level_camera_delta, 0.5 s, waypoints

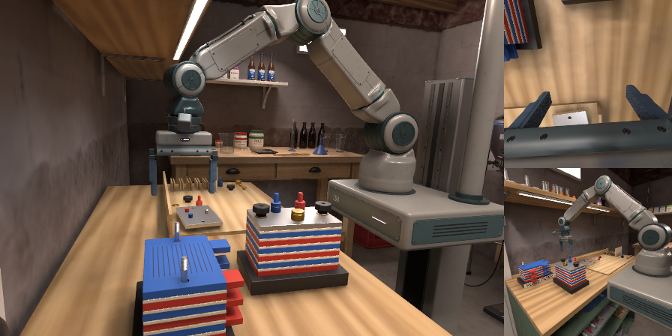R -141 165 668, 0 100 0, -95 -1 -30, 110. Base. Camera 1180, 1 17 99, 100 -4 0

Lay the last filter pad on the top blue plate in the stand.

R479495707500500500500 B500500500
